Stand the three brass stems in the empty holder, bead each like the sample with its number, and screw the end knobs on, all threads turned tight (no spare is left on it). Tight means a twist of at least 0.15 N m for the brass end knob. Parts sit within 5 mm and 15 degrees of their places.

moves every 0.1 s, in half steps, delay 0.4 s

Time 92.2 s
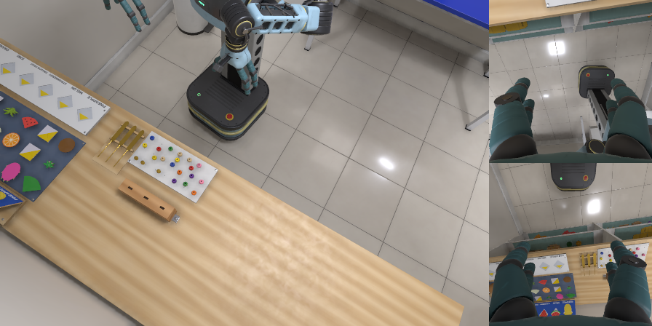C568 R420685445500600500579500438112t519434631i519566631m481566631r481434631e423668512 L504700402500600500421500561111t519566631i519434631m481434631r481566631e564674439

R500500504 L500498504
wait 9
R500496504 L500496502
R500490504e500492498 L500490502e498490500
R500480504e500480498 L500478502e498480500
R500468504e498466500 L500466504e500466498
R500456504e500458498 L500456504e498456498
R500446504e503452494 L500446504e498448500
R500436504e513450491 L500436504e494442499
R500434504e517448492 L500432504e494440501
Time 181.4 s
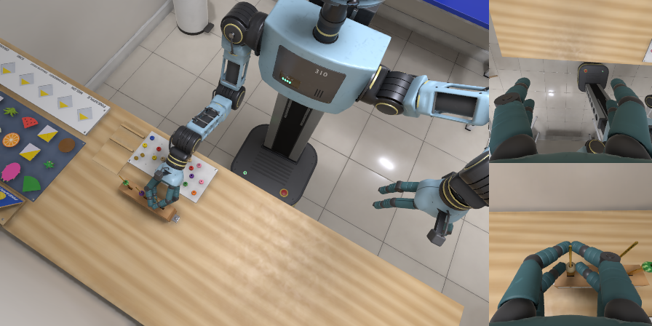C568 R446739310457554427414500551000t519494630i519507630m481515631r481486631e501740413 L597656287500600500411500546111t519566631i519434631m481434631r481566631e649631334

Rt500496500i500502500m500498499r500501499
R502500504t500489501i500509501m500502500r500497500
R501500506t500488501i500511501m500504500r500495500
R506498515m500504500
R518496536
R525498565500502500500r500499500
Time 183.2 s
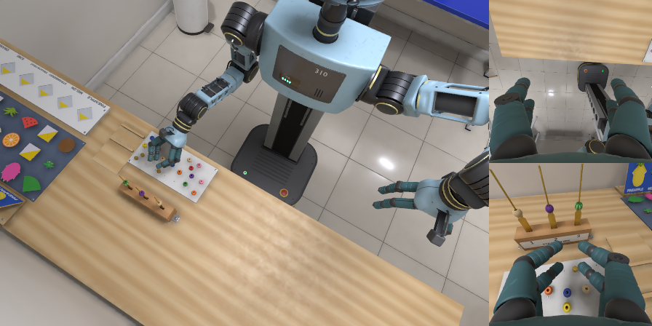C568 R441747353444554437425500567021t519481632i519519631m481519631r481481631e516738448 L597656287500600500411500546111t519566631i519434631m481434631r481566631e649631334

R497534512
R498518504500502500500
R500508502
R500502502
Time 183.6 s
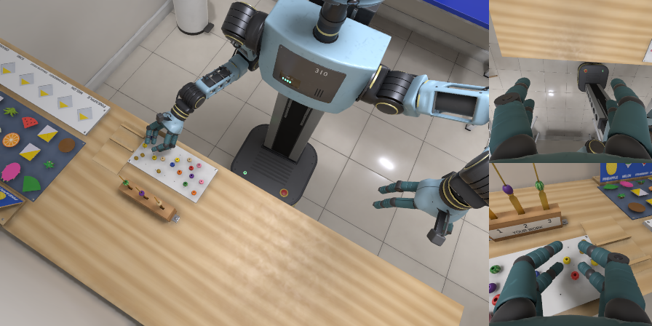C568 R436754367439554442432500573021t519481632i519519631m481519631r481481631e520735455 L597656287500600500411500546111t519566631i519434631m481434631r481566631e649631334

hold
R500500502
hold
hold
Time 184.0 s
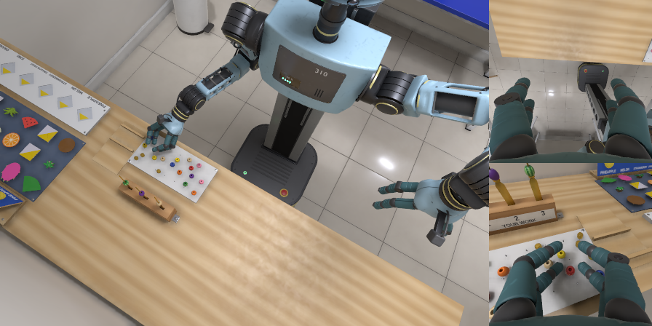C568 R435758368438554443433500574021t519481632i519519631m481519631r481481631e522735455 L597657287500600500411500546111t519566631i519434631m481434631r481566631e649631334

hold
R502514502
R504526502500502500500e506498499
R502530502e506500497
R500522500e502500496
R500512500e500502498
hold
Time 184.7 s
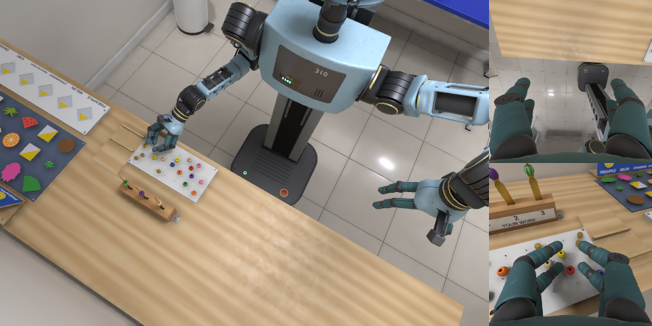C568 R435759368438554443433500574021t519481632i519519631m481519631r481481631e522735455 L597656287500600500411500546111t519566631i519434631m481434631r481566631e649631334

R500502502
hold
hold
R498500502t500506499i500494499m500495500r500505500
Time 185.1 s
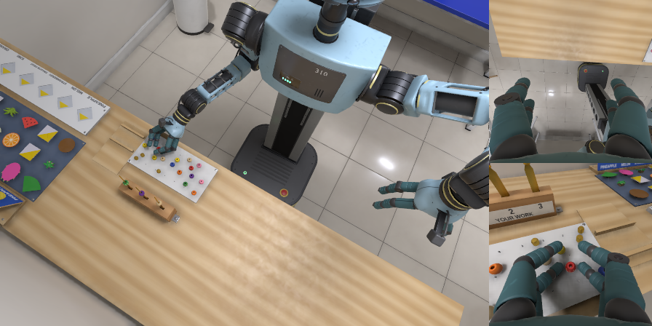C568 R435763368437554444433500575021t519481632i519519631m481519631r481481631e523735454 L597656287500600500411500546111t519566631i519434631m481434631r481566631e649631334

hold
R498498504t500506500i500494500m500495500
Rt500505500i500495500m500495500r500505500
Rt500505500i500496500m500495500r500505500
R500500502t500505500i500495500m500500499r500500499
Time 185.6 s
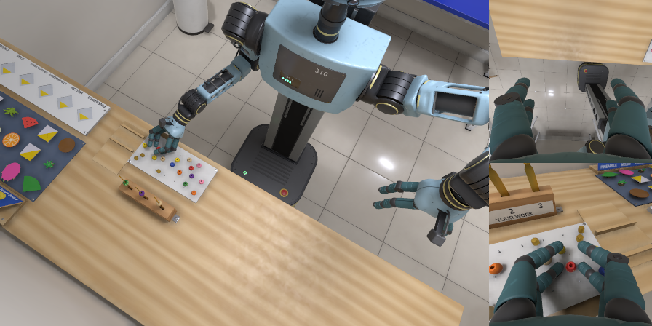C568 R435763368437554444433500575013t519485631i519515631m481517631r481483631e522735454 L597657287500600500411500546111t519566631i519434631m481434631r481566631e649631334

Rt500505500i500495500m500500499r500500499
Rt500505500i500495500
Rt500501500i500499500m500498500r500502500
Rt500503498i500495497m500492498r500507498
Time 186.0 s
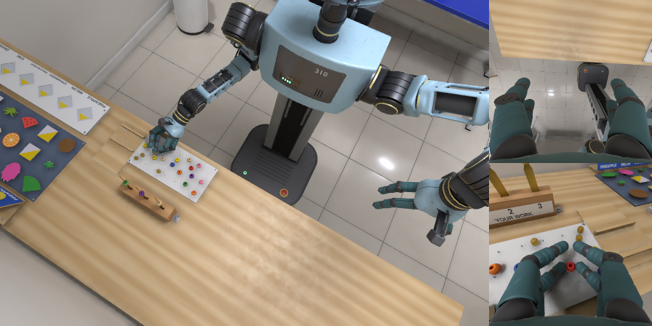C568 R435763368437554444433500575002t519491631i519510631m481515632r481485632e522735454 L597656287500600500411500546111t519566631i519434631m481434631r481566631e649631334

Rt500502498i500496497m500494498r500506498
Rt500506496i500490494m500488495r500512495
Rt500502499i500497498m500495498r500505498
Ri500497499
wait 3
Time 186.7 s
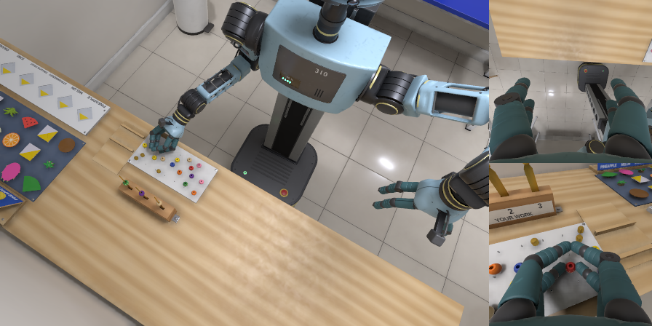C568 R435763368437554444433500575000t519494630i519507630m481514631r481485631e522735454 L597656287500600500411500546111t519566631i519434631m481434631r481566631e649631334

hold
R500494502
R500484502
R502466498
R505448492500498498500
R514432467505490494500
R522424442507480493500e439522471
R531420419511474489500e417528451
R534422409511470489500
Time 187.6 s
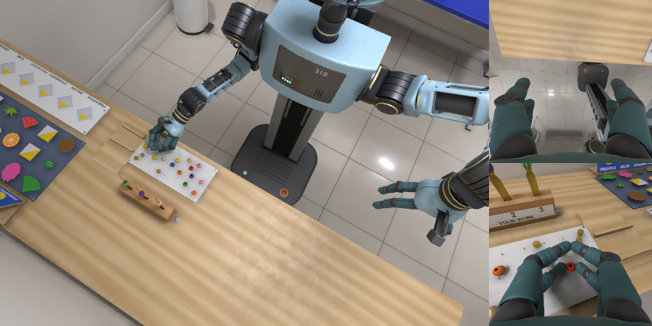C568 R436759368437554444433500575000t519494630i519507630m481514631r481485631e522735454 L597656287500600500411500546111t519566631i519434631m481434631r481566631e649631334

R536422405511472491500
R539422404507474495500
R542422406500480500500
R542422408491484505500
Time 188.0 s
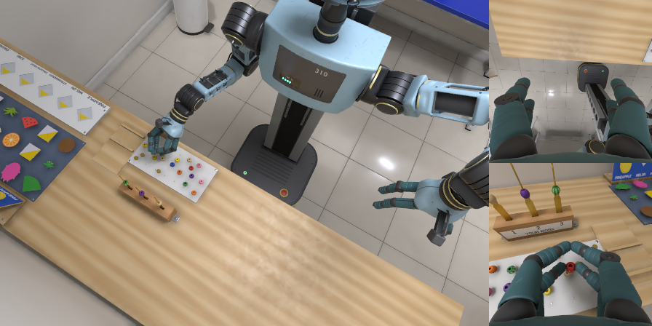C568 R440747357446560440426500567000t519494630i519507630m481514631r481485631e514738450 L597656287500600500411500546111t519566631i519434631m481434631r481566631e649631334

R544422408485488506500e475498419
R540422408483490508500e479494419
R524430410487494507500e475490415
R503440416489496505500
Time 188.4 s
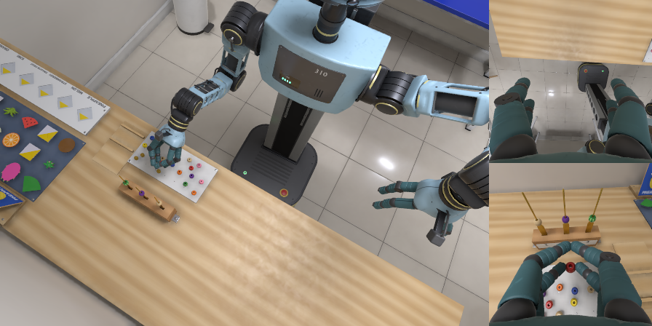C568 R447733338457562435417499555000t519494630i519507630m481514631r481485631e500742431 L597656287500600500411500546111t519566631i519434631m481434631r481566631e649631334

R487458432
R481472452496498502500
R485488474
R491496489
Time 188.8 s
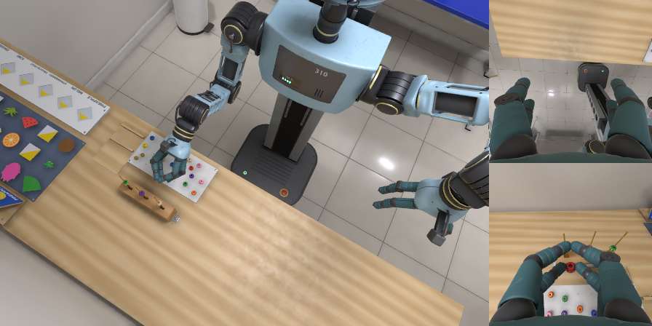C568 R452721322457556429414500552000t519494630i519507630m481514631r481485631e496740416 L597656287500600500411500546111t519566631i519434631m481434631r481566631e649631334

R496502500
R498504502
hold
hold
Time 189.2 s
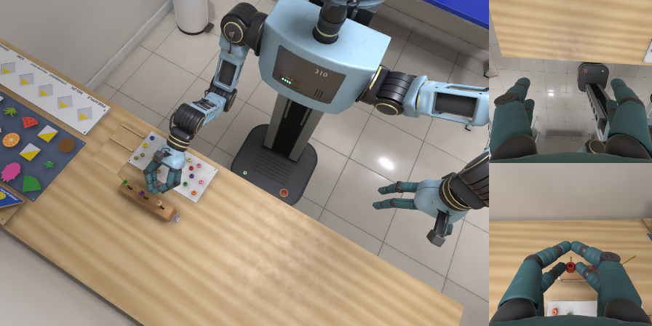C568 R450717316457554428414500551000t519494630i519507630m481514631r481485631e493738409 L597657287500600500411500546111t519566631i519434631m481434631r481566631e649631334

hold
hold
R491500487
R483502474
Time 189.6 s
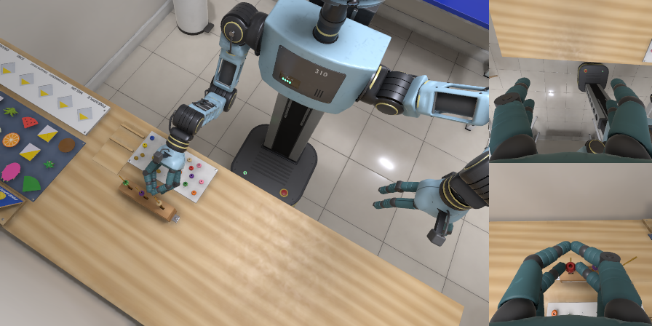C568 R449718315457554428414500551000t519494630i519507630m481514631r481485631e493738409 L597656287500600500411500546111t519566631i519434631m481434631r481566631e649631334

R481504472
R486508480
R493510491
R498514500
R500526504
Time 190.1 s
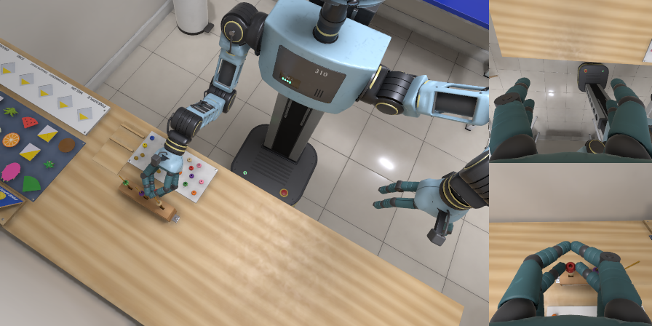C568 R447718312457554428414500551000t519494630i519507630m481514631r481485631e492737407 L597656287500600500411500546111t519566631i519434631m481434631r481566631e649631334

R500540504
R498556502
R498566500e511510531
R500562502e507508529
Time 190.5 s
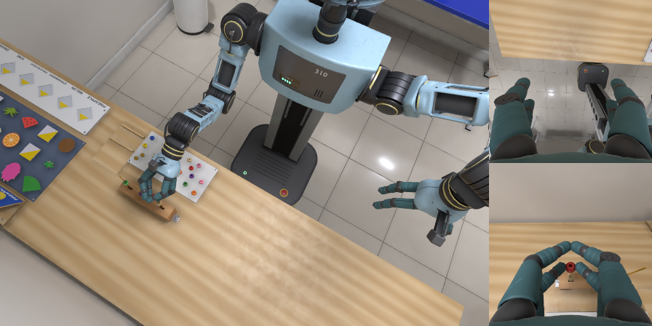C568 R447720310457554428414500551000t519494630i519507630m481514631r481485631e492737406 L597656287500600500411500546111t519566631i519434631m481434631r481566631e649631334

R500550502
R500530502
R500514502
hold
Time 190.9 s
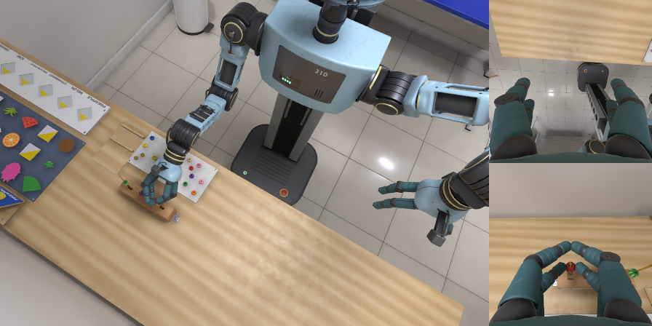C568 R446731310457554428414500551000t519494630i519507630m481514631r481485631e495739412 L597656287500600500411500546111t519566631i519434631m481434631r481566631e649631334

hold
hold
R500498504t500501500i500498499m500496499r500504499
Rt500495500i500503500m500499499r500501499
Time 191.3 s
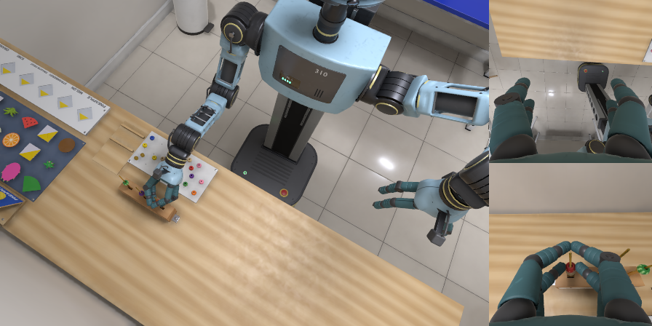C568 R446735310457554428414500551000t519494630i519507630m481514631r481485631e495739414 L597656287500600500411500546111t519566631i519434631m481434631r481566631e649631334

R502498504t500489501i500510501m500503500r500497500
R505498509t500488500i500511501m500504500r500496500
R517498532m500504500r500496500
R532498554502500498500
R548512561513504493500
R559528555524510486500
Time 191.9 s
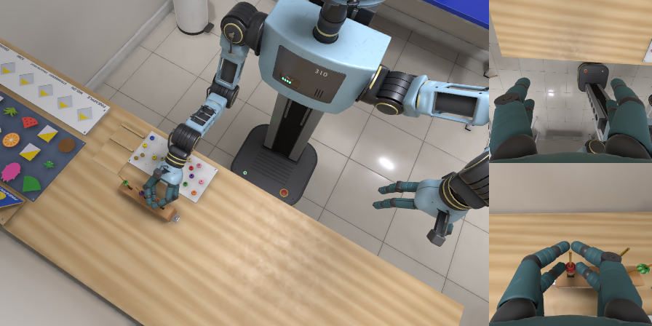C568 R446735310457554428414500551008t519487631i519512631m481516631r481484631e495740414 L597656287500600500411500546111t519566631i519434631m481434631r481566631e649631334

R560546539530516481500
R558554526530522479500e539500478
R554554520520532484500e546500487
R552552520509540493500
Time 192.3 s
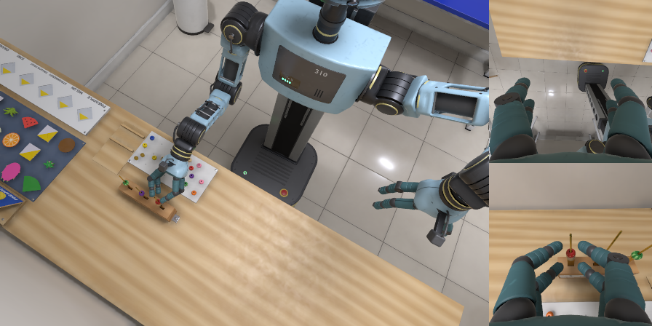C568 R451735317458556429414500551021t519481631i519518631m481519631r481481631e499741419 L597656287500600500411500546111t519566631i519434631m481434631r481566631e649631334

R548550519500544500500
R544550519496540504500
R531554513496530504500
R517554510
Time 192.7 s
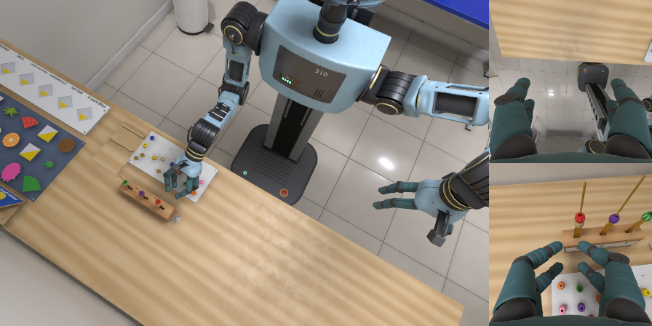C568 R461744323457571444421500561021t519481631i519519631m481519631r481481631e506741418 L597657287500600500411500546111t519566631i519434631m481434631r481566631e649631334

R506540505
R500524504500502500500
hold
R500506502
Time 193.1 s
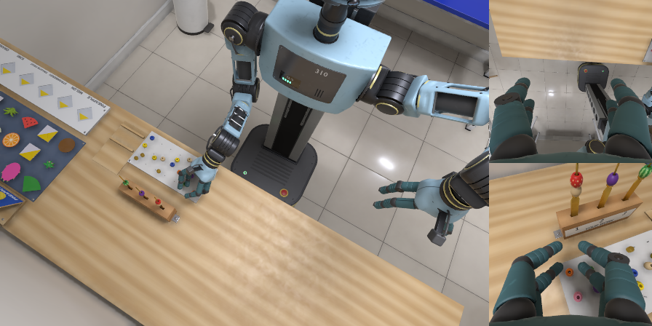C568 R469754326443570456439500579021t519481631i519519631m481519631r481481631e517741421 L597656287500600500411500546111t519566631i519434631m481434631r481566631e649631334

R500502502
hold
hold
R502506504493500509500
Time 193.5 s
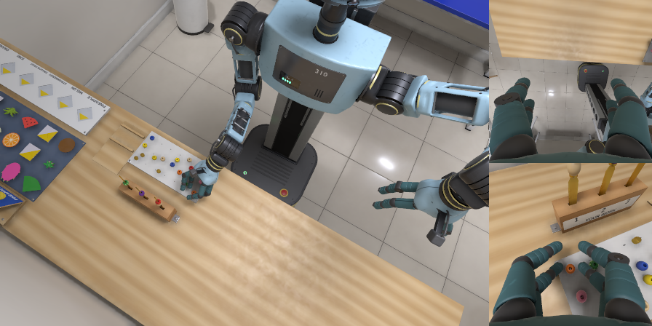C568 R469759326443570457440500580021t519481631i519519631m481519631r481481631e518741422 L597656287500600500411500546111t519566631i519434631m481434631r481566631e649631334

R505512507486500519500
R509518509481500524500
R511518507481498524500e495502546
R506520505486498517500
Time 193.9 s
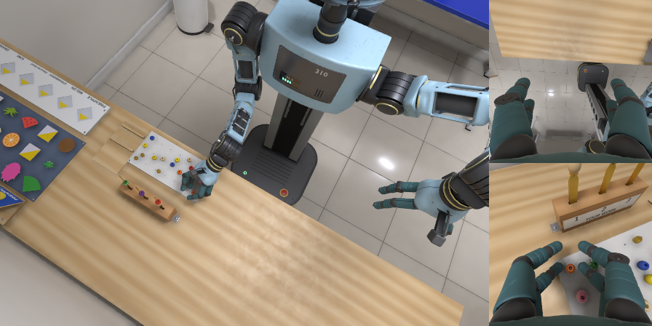C568 R469759326442569457440500580021t519481631i519519631m481519631r481481631e518741422 L597656287500600500411500546111t519566631i519434631m481434631r481566631e649631334

R502518502493498509500
R498512500
hold
hold
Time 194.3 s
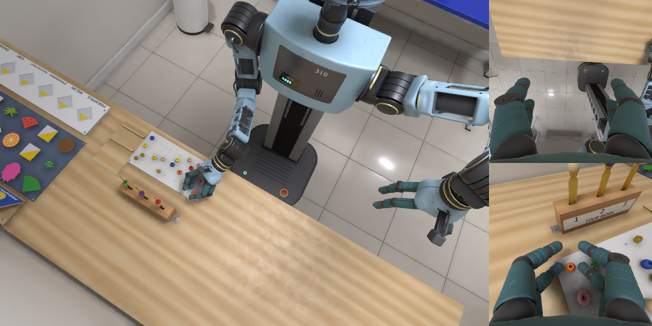C568 R471762327434555450440500580021t519481631i519519631m481519631r481481631e518741430 L597656287500600500411500546111t519566631i519434631m481434631r481566631e649631334

Rm500499500
hold
Rt500504500i500494499m500495500r500504500
R498500502
Rt500504500i500494500
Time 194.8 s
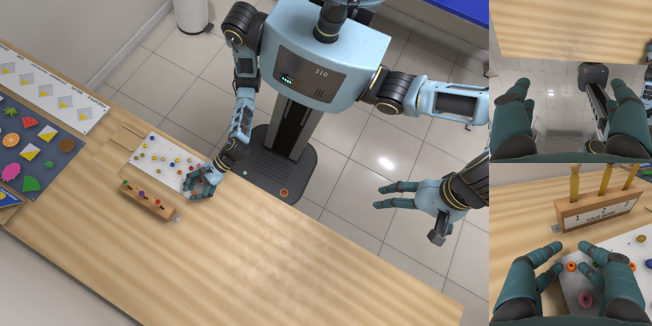C568 R470763327433554449439500580021t519481631i519519631m481520631r481481631e517741430 L597656287500600500411500546111t519566631i519434631m481434631r481566631e649631334

R498498502t500504500i500495500m500495500r500504500
Rt500504500i500496500m500495500r500504500
Rt500504500i500495500m500495500r500504500
Rt500504500i500495500m500500499r500499500
Rt500504500i500495500m500500499
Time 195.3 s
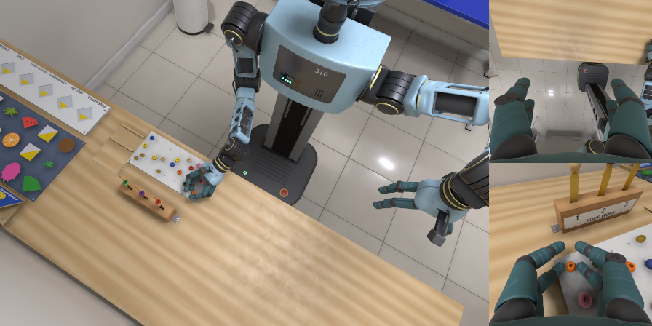C568 R470763327433554449439500580012t519485631i519513631m481517631r481484631e517741430 L597656287500600500411500546111t519566631i519434631m481434631r481566631e649631334

Rt500504500i500495500
Rt500504500
Rt500501500i500499500m500498500r500502500
Rt500503498i500494497m500493498r500507498
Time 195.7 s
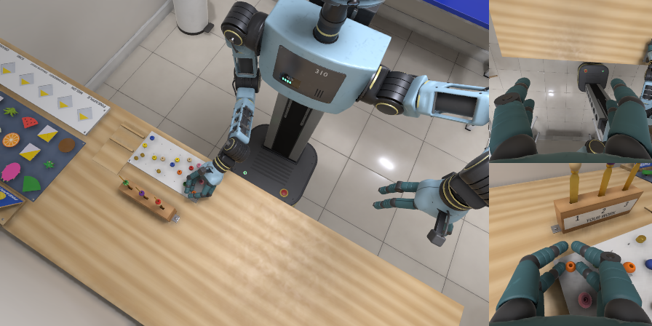C568 R470763327433554449439500580000t519491631i519507631m481516631r481484631e517741430 L597656287500600500411500546111t519566631i519434631m481434631r481566631e649631334

Rt500502498i500495497m500495498r500506498
Rt500503498i500494497m500494498r500506498
Rt500503499i500495498
hold
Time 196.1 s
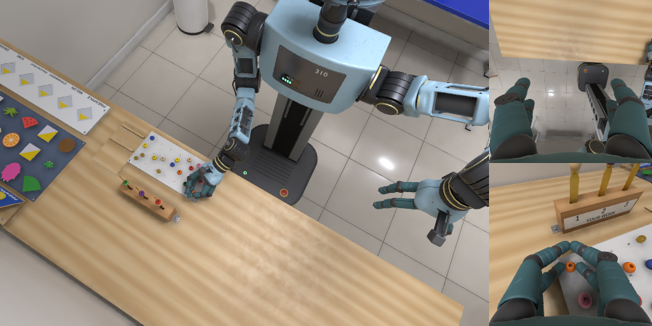C568 R470763327433554449439500580000t519492631i519506631m481515631r481485631e517741430 L597656287500600500411500546111t519566631i519434631m481434631r481566631e649631334

R498500504
hold
R499500506
hold
R500498504
R500496502t500502499i500496498
R500492502
